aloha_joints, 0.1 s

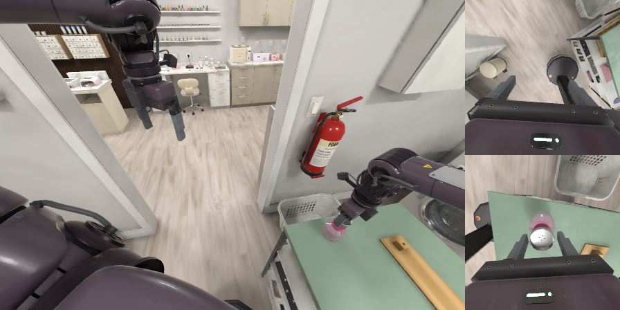R joints 103 29 -120 80 -68 15 -92, 557 -194 983, 0 0 -100, 79 -61 0, 61. L joints 8 144 10 111 -84 57 115, 357 367 1311, 0 0 -100, 0 -100 0, 110. Torso joints 814. Base. Camera 130 40 1533, 66 35 -66, 47 -88 0
[0.148, 2.520, 0.177, 1.932, -1.467, 0.997, 2.006, 1.00, 1.790, 0.514, -2.095, 1.401, -1.194, 0.256, -1.602, 0.55, 0.814, 0.000, 0.000, 0.000]

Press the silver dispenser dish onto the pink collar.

[0.150, 2.520, 0.176, 1.933, -1.467, 0.997, 2.006, 1.00, 1.808, 0.521, -2.089, 1.413, -1.210, 0.263, -1.600, 0.55, 0.814, 0.000, 0.000, 0.000]
